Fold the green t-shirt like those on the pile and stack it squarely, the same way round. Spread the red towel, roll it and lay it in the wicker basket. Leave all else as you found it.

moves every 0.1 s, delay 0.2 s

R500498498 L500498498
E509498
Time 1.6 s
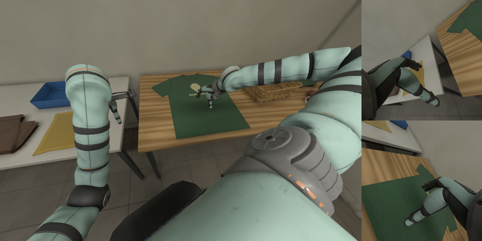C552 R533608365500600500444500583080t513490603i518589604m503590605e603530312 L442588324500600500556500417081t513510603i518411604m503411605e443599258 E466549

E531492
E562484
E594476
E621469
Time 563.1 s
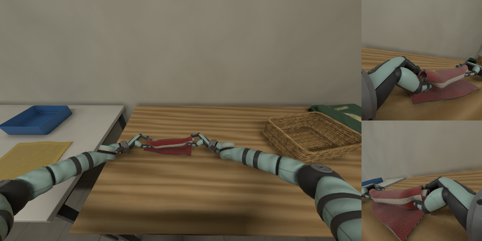C540 R512631358409542499488477597009t515530603i518551605m503552606e595587285 L460631356590543501490522403010t515478605i519456606m508454605e393587273 E500530

hold
hold
R501496498500501500500 L501496499
R501492497 L501492499
R501487496 L501487499501500499500
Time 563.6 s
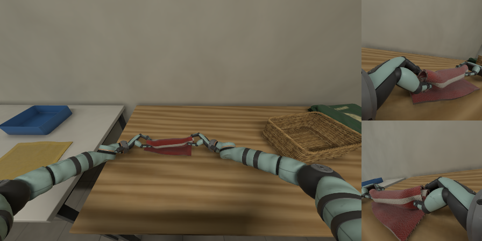C540 R512631358409542499489477597009t515530603i518551605m503552606e595587285 L460631356590543501490522403010t515478605i519456606m508454605e392587273 E500530

R501482495501500500500 L501482499502500499500
R501478496502500500500 L501478499
R501475497502500500500 L501475497502500500500
R501474496503500501500 L502474496504501500500
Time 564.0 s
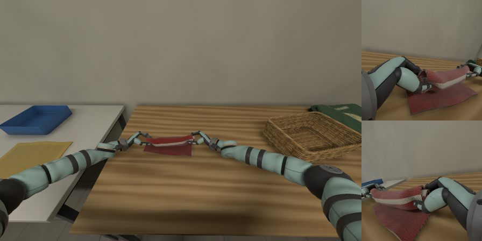C540 R512625357409542500489477597009t515530603i518551605m503552606e599586284 L460625356591542501491523403010t515478605i519456606m508455605e391584273 E500530

R502475494505500501500m501486493 L502475495505501499500
R504476492507500502500 L503476493507500498500
R504476490509500502500 L503476490509500498500
R504477490509500502500 L504476489509500498500
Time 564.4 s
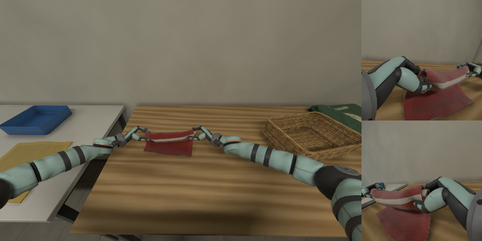C540 R513614355409542503489471595009t515530603i517552605m503552606e603583282 L461615355591541504491529405010t515478605i519456606m508455605e387580271 E500530

R504477490509500503500 L504476490509501498500
R504477490510499503500 L503477490510501497500
R504477490510499503500 L504477490510501497500
R504477490510500503500 L504477491510500498500
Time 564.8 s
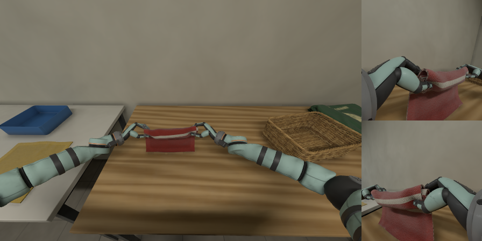C540 R515605352408538508490458590009t516530603i518552605m503552606e607586277 L463605351592538508491542410010t516478605i518456606m508455605e384581267 E500530

R504476490510499503500 L504477490510500498500
R504477490510499503500 L504477490510501497500
R504479491511499503500 L503479491511501497500
R503484492514499503500 L503484491514501497500
